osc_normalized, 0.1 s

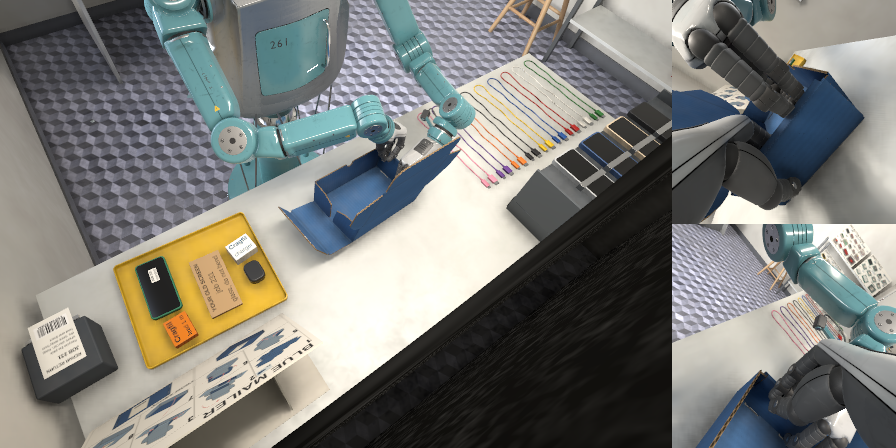R 436 97 79, 8 -2 -100, -10 99 -3, 0, tips 15 40 124, 21 49 125, 4 46 122. L 511 113 27, 20 -22 -96, -8 97 -24, 6, tips 15 -35 123, 20 -55 123, 4 -56 123. Base. Camera 892 -430 890, -38 32 -87, 56 83 6

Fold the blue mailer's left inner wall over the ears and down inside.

[-0.001, -0.001, 0.003, 0.000, 0.000, 0.000, 1.00, 0.000, 0.000, 0.000, 0.000, 0.000, 0.000, 0.000, 0.000, 0.000, 0.000, 0.000, 0.000, 0.000, 0.000, 0.000, 1.00, 0.000, 0.000, 0.000, 0.000, 0.000, 0.000, 0.000, 0.000, 0.000, 0.000, 0.000, 0.000]
